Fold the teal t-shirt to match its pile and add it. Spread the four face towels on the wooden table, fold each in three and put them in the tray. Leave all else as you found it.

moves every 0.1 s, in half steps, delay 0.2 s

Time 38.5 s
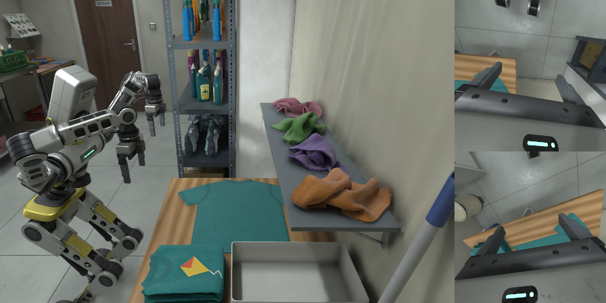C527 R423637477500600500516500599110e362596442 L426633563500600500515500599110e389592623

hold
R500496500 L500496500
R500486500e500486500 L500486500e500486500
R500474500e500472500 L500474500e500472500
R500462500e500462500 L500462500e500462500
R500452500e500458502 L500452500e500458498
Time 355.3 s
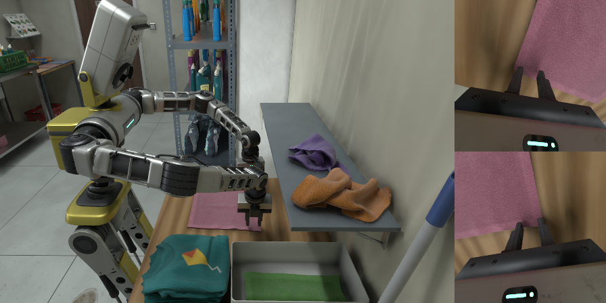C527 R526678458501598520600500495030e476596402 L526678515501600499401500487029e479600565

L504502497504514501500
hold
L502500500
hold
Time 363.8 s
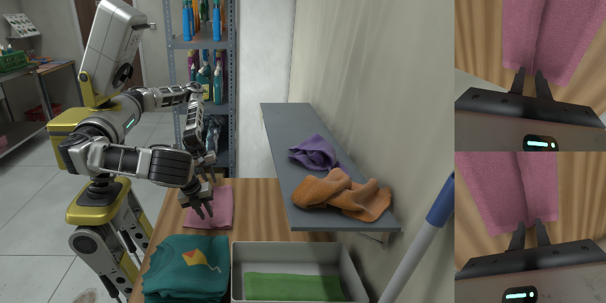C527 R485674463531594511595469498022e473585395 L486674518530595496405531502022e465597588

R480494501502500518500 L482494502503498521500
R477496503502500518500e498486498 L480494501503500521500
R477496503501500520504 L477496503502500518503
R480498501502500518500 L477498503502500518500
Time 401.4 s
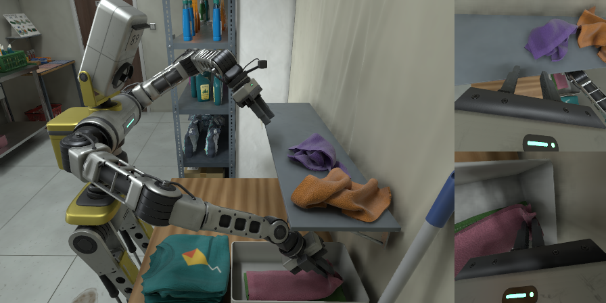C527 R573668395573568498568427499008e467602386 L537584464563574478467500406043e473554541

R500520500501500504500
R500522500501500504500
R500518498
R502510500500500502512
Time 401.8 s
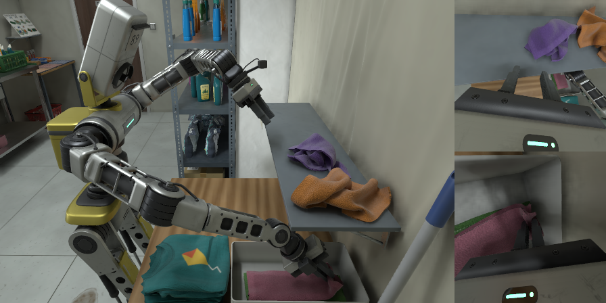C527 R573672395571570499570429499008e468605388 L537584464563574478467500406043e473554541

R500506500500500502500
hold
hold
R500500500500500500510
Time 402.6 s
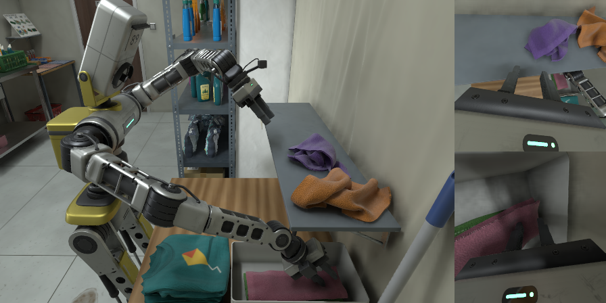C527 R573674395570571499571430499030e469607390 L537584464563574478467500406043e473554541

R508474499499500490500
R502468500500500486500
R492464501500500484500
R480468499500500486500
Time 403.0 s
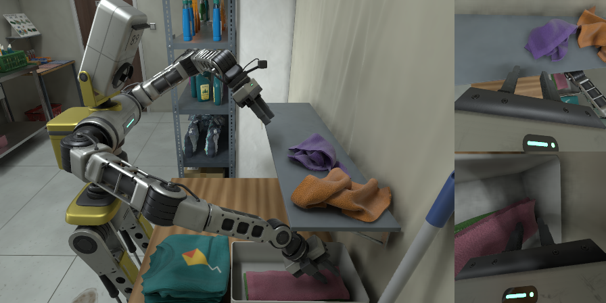C527 R574670395573569498569427499030e468605389 L537584464563574478467500406043e473554541

R474472501e469484460
R467478502501500496500e472484464
R462480501
R460482501500500498500
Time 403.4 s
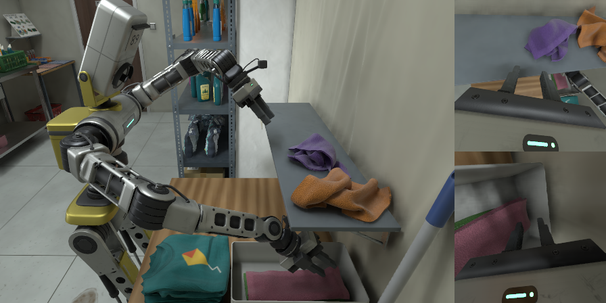C527 R571663395579561498561421499030e463601381 L537584464563574478467500406043e473555541

R460484501
R462484501
R462482501499500504500
R462484501
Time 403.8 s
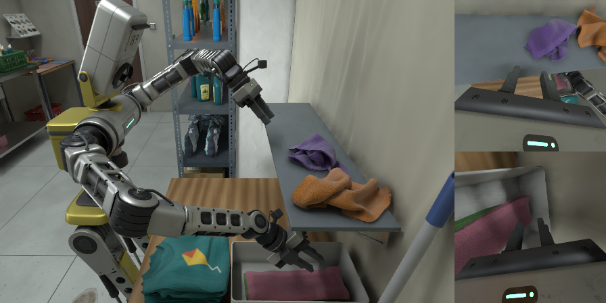C527 R562659395580560498560420499030e456599373 L537584464563574478467500406043e473554541

R462484501501500504500
R462484499501500506500
R462484501499500506500
R464484501499500506500
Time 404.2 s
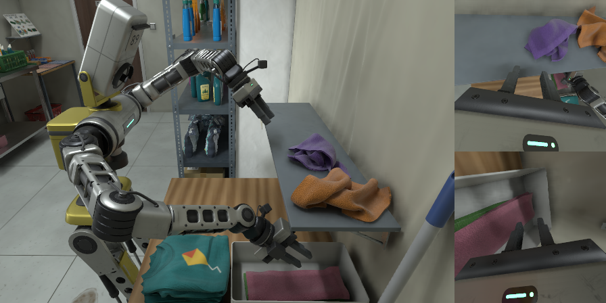C527 R554656395578562498562422499030e449597368 L537584464563574478467500406043e473554541

R466486502
R470488500501500504500
R476490501
R482492502500500502500
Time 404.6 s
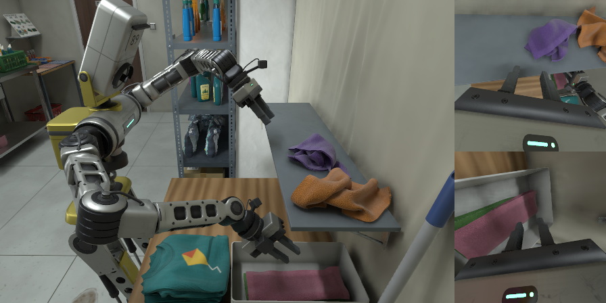C527 R546652395576565498565424499030e444594364 L537584464563574478467500406043e473554541

R490496499500500502500
hold
hold
R500500500
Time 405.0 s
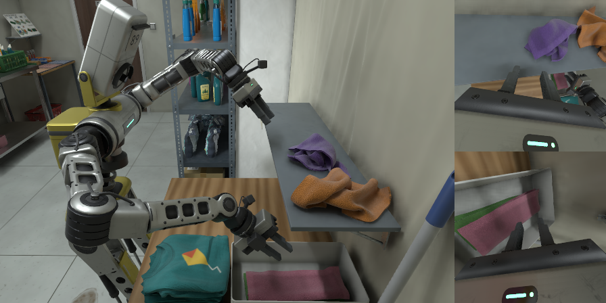C527 R542650396575567498567425499030e440593362 L537584464563574478467500406043e473554541

R498498502
R485492504499500504500 L502500498
R469484504499500506500e483484492 L506502497e498500498
R455478508501500510500 L509502493500502500500e499500490
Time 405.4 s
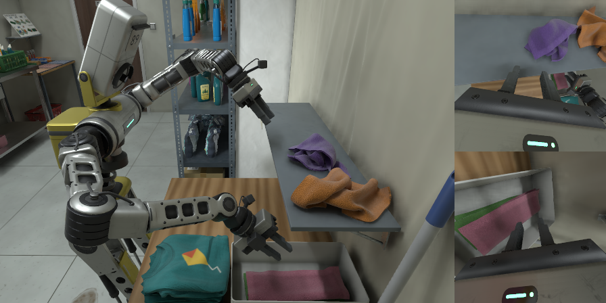C527 R541650395574567498567426499030e440593362 L537584464563574478467500406043e473554541

R446474511502500512500 L509502491
R448474511506496515500 L511504491500502500500
R454476512510494515504 L513506492500504500500
R461478517516490516500 L513506490
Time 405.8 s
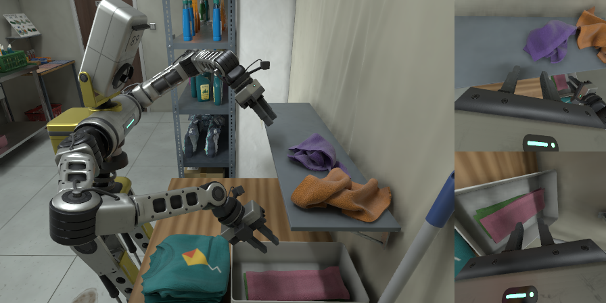C527 R531645398569573499573431498030e435590360 L539585462563574477466500406043e473555540

R467480520520488515504 L511504489500502500500
R471480520520488515500 L511506489500504500500
R473480521520488515500 L511506491
R477482523521488513500 L513508494500502500500
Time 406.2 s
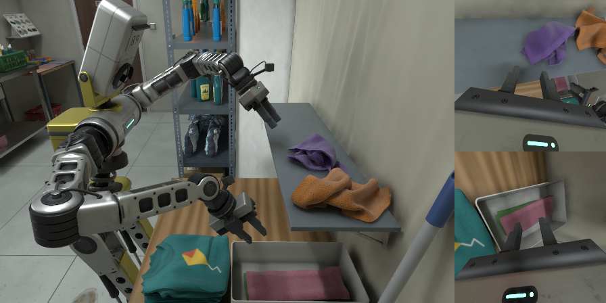C527 R524641401561579511579439496036e429589357 L541586461562574476464500407043e474556537

R477484525521488513505 L513506492500502500497
R479484525520488515500 L511508491500504500500
R479486525520488515500 L509508493
R480488530522488515500 L511508493500502500500
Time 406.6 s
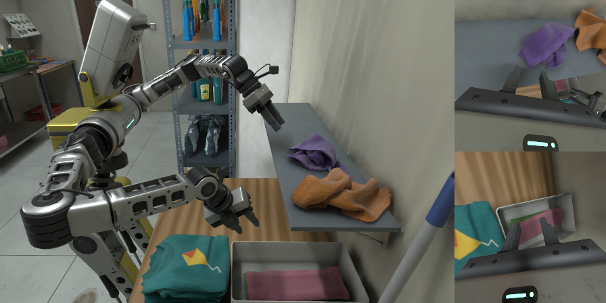C527 R517636406550581531586449495041e426589357 L544587459562575474462500408040e475558535

R478488529522488515504 L511508493500502500500
R478490529521486513500 L509508493500504500500
R476494529521488513500 L509508493
R474496531522490513500 L509508493500504500500
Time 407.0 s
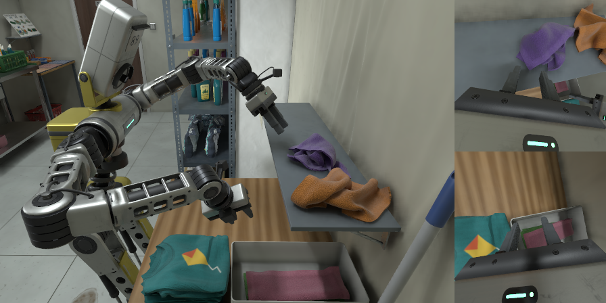C527 R513633412537580548591460496045e426589357 L546589457561575473460500408040e476560533

R472498531522492513504 L511510493
R472498533522494513500 L511510495500502500500
R473496537524496513500 L509510495500504498500
R472496541524496513500 L509510495
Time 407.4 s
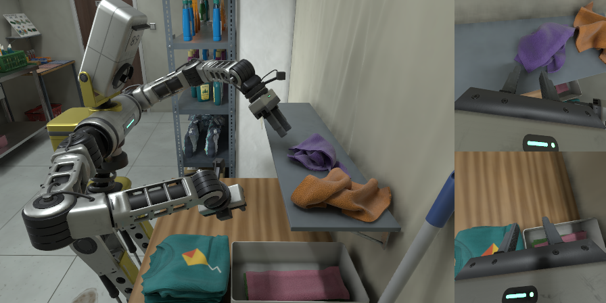C527 R508633418527575561595468497049e426590357 L548591456560575472458500409040e476562531

R472498543525496511504 L509510495500502500500
R470498544525496511500 L507510495
R472496547524496513503 L507510495
R471494549524494513500e506502501 L508512497
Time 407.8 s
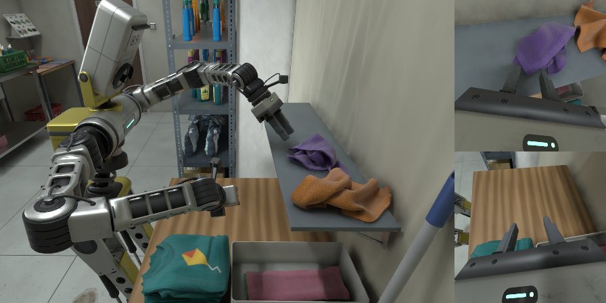C527 R502632427518564574597478495053e426592356 L550593455560574471456500410040e477564530

R471496551525494511500e506502501 L508512497
R471496551525496511500e506506501 L506514497
R471496551524496513504e508510501 L507514495
R473494549523496511500e510510503 L506512497
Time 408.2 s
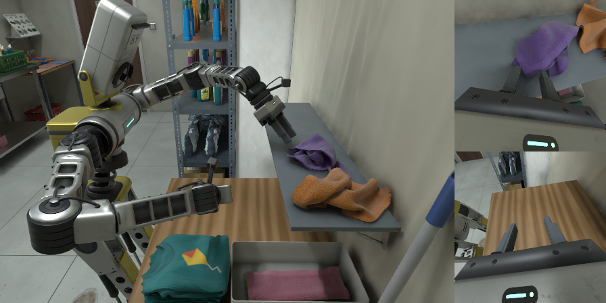C527 R496631437510551586599488496056e427593357 L552595454560575471456500410040e478565528

R476496543519496511500e512508504 L504512499500500500497
R481496536515498508500 L504510499500500500497
R484498526511498506500 L504508499
R492498515
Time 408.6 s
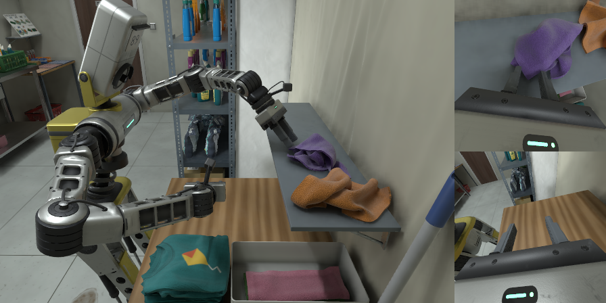C527 R489630449503535593600498497060e429595357 L553599453560575471456500410037e478567527

hold
R500500500502500500500
hold
hold
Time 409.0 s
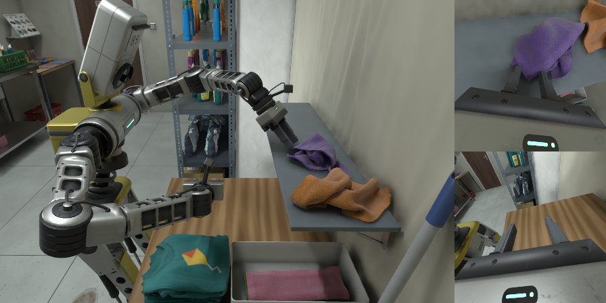C527 R488629452502532595600499498060e430595358 L554599453560575471456500410037e478568527

L502506498
L504512499
L506516497
L506512497
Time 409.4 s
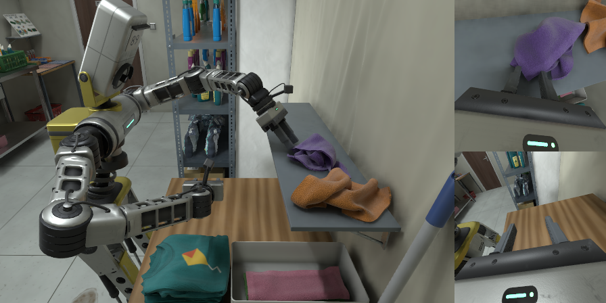C527 R488630452502531595600500498060e430596358 L554600453560575471456500410037e478568526

L504508499
L502506500500500500497
L500504500
hold
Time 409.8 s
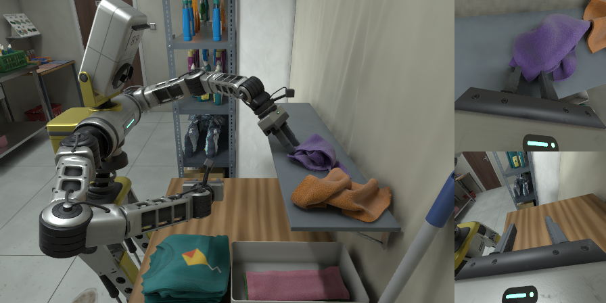C527 R488630452502531595600500498060e430596358 L555602452560575470456500410036e479570526

hold
L500500500500500500497
hold
L500500500500500500497
hold
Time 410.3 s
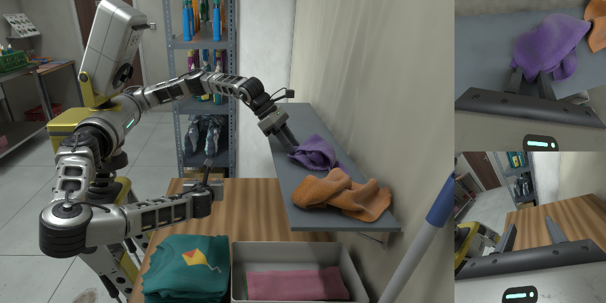C527 R488630452502531595600500498060e430596358 L555603452560575470456500410031e479570526

hold
hold
L500502500500500500495
hold
hold
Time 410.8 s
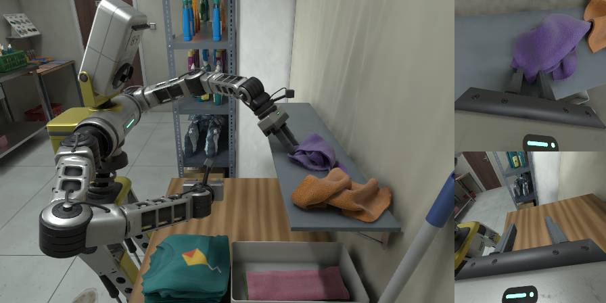C527 R488630452502531595600500498060e430596358 L555603452560575470456500410028e479570526

hold
L500500500500500500496
hold
hold
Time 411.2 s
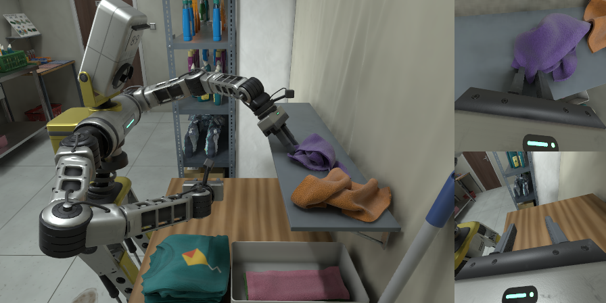C527 R488630452502531595600500498060e430596358 L555603452560574470456500410023e479570526

hold
L500500500500500500496
hold
hold
hold
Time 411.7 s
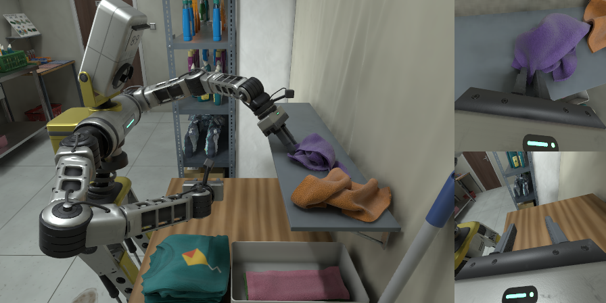C527 R488630452502531595600500498060e430596358 L555603452560574470456500410015e479570526

L500500500500500500492
L500500500500500500492
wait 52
L500494502
L500486502
L497476504
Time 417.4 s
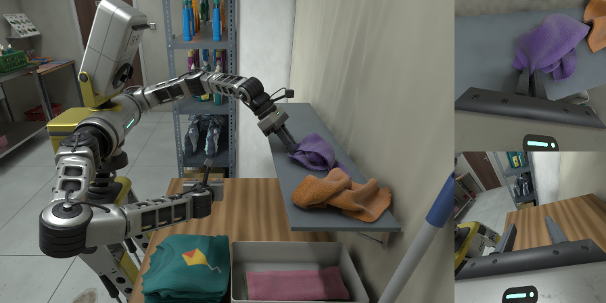C527 R488630452502531595600500498060e430596358 L555603452560574470456500410008e479570526

L496468503
L495464505
L496466503
L497472504
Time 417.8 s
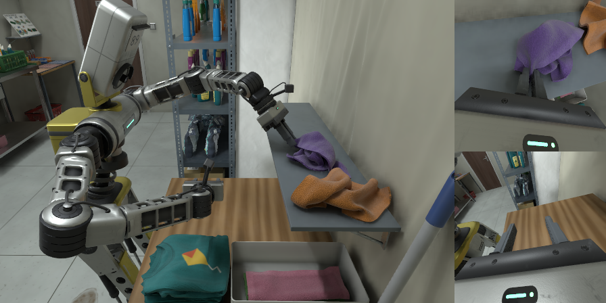C527 R488630452502531595600500498060e430596358 L554599453560574470456500410008e478568526

L498480502
L500490502
hold
hold
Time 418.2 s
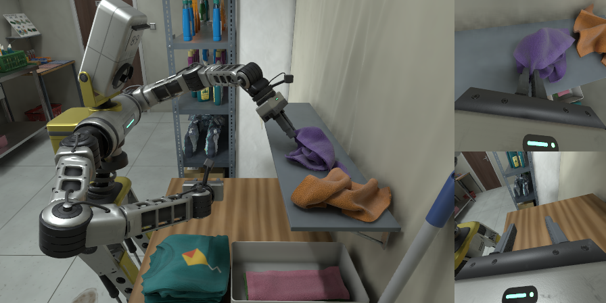C527 R488630452502531595600500498060e430596358 L554592454560574470456500410008e477565526

hold
L498492502
L497482504498498498500
L497470506
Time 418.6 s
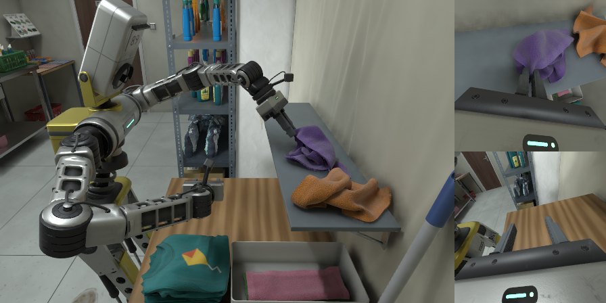C527 R488630452502531595600500498060e430596358 L554591454560574470456500410008e477565526

L495464507499498496500
L493458509499498496500
L492456511499498496500
L492454511497498496500
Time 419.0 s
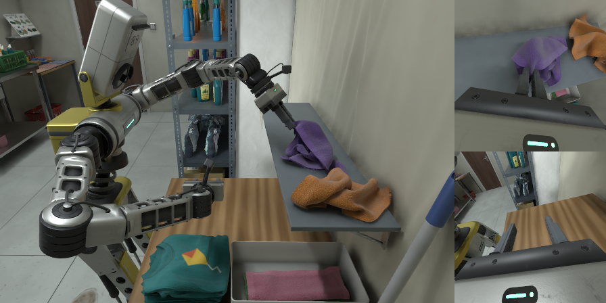C527 R488630452502531595600500498060e430596358 L553585455562573470457500410008e476562527

L492454511497498494500
L491454511
L491454511499498496500
L490456513499496496500
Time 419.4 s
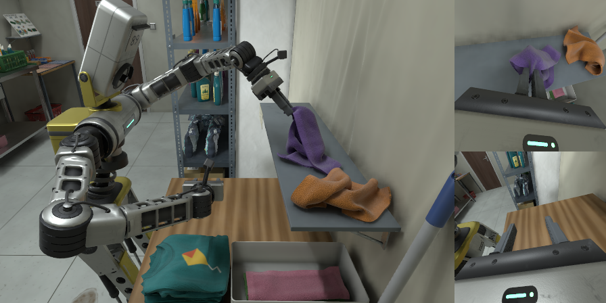C527 R488630452502531595600500498060e430596358 L551575458565570470458500409008e474558530

L490456513497496494500
L490456513
L490454513499498496500
L490456513499498496500
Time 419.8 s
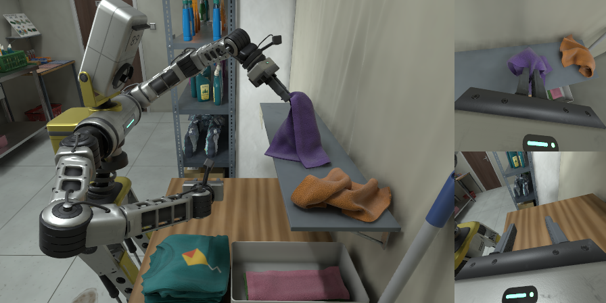C527 R488630452502531595600500498060e430596358 L549565460568567470460500408008e472554532

L488456513499498494500
L488454515499496496500
L488450515499494496500
L488448515
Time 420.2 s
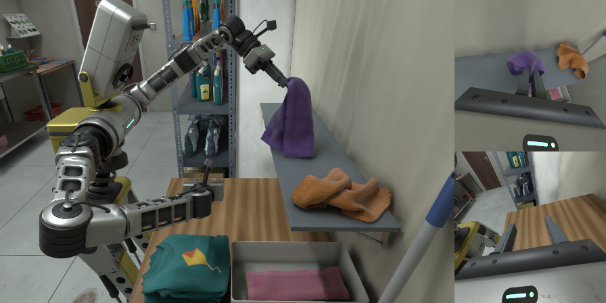C527 R488630452502531595600500498060e430596358 L546555463571564470461500408008e469550533

L486446514498496498500
L486446516498494498500
L486446516499494496500
L486448516499496496500
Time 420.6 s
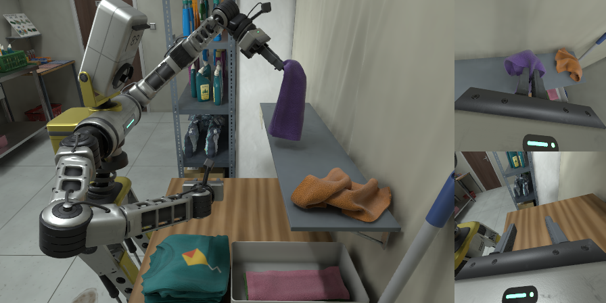C527 R488630452502531595600500498060e430596358 L543544467573562472464500407008e466545533

L486452516499496496500
L485454518498496498500
L484458518500494498500
L481466520501494496500
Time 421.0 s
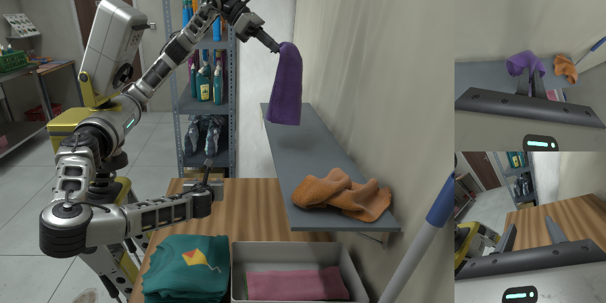C527 R488630452502531595600500498060e430596358 L540533470576560474468500405008e462541531

L481474520499496496500
L483480524498496498500
L481488524500494500500
L477498525501494504500
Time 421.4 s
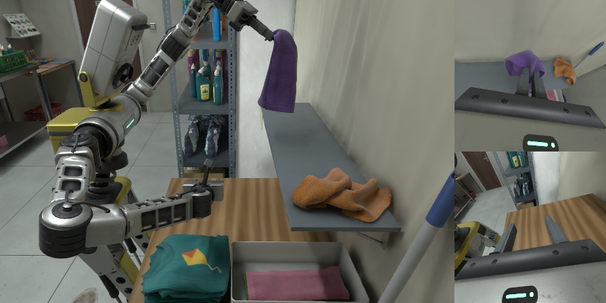C527 R488630452502531595600500498060e430596358 L536526475578558476471500404007e459538533

L472504529501494508500
L470508532501492510500
L465512536502492512500
L463514535502492512500
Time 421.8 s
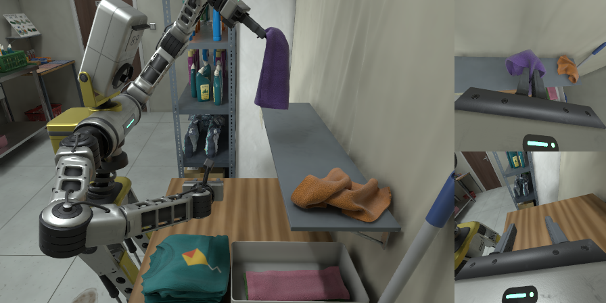C527 R488630452502531595600500498060e430596358 L532525479577560479474500403007e457536538

L463514537502492512500
L463516537502494512500
L463518535503494510500
L463518534503492510500
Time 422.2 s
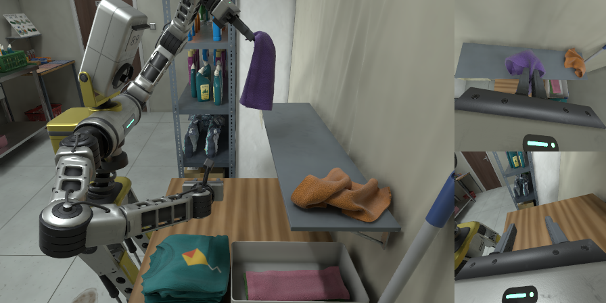C527 R488630452502531595600500498060e430596358 L524528487572567485480499402007e455535545

L464518530502492512500
L468520526502494514500
L471522524502496514500e491498519
L471522524502496514500e491498521
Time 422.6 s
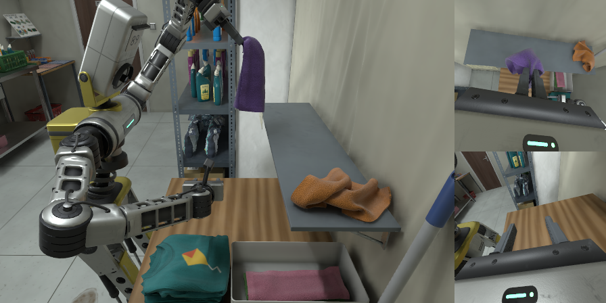C527 R488630452502531595600500498060e430596358 L515533495566574490486500401007e453535553

L469524524502496516500
L471528522502496516500
L473532521502496516500
L473532521500496516500
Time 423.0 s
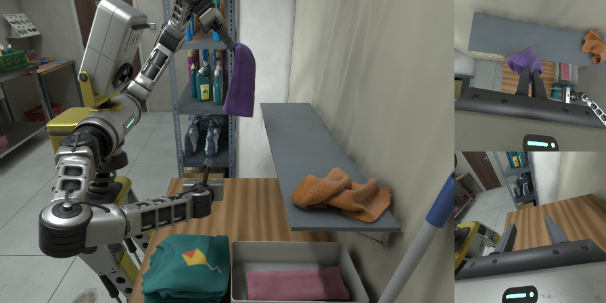C527 R488629452502531595600500498060e430596358 L509537500559580492488499401007e452535557

L471534520500496516500
L473536521502496514500e491504525
L473538521502496514500e485500524
L473540519502496516500e489504525
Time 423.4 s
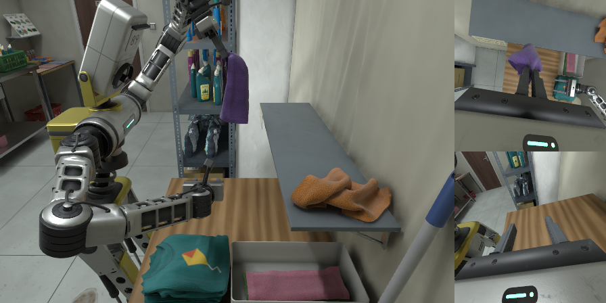C527 R488630452502531595600500498060e430596358 L503544504550587494491499400007e452537563

L473542519500496516500
L476544517502496516500
L476546515502496516500
L476548513500496516500
